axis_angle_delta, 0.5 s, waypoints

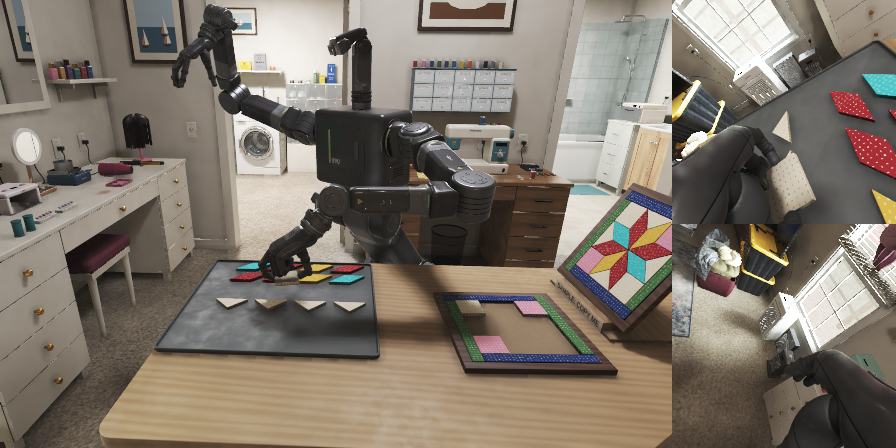R 343 -394 474, 0 0 -100, 100 0 0, 96, tips 15 -12 123, 21 106 124, 4 106 125, -13 107 122, -28 104 102. L 506 195 58, 2 -1 -100, -82 56 -3, 34, tips 15 -13 110, 15 -79 111, 7 -45 64, -10 -42 58, -22 -41 52. Base. Camera 1059 851 514, -69 -63 -35, -67 74 1

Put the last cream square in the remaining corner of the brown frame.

right position: -0.1 0.1 0.0
left position: -8.3 17.9 0.0; rotation: -0.03 -0.07 1.00 25.4; gripper: 1.9; thumb: 0.0 -0.4 0.0; index: 0.1 0.4 0.0; middle: 0.0 0.0 0.0; ring: 0.0 0.0 0.0; little: 0.0 0.0 0.0
base: 0.0 0.0 0.0
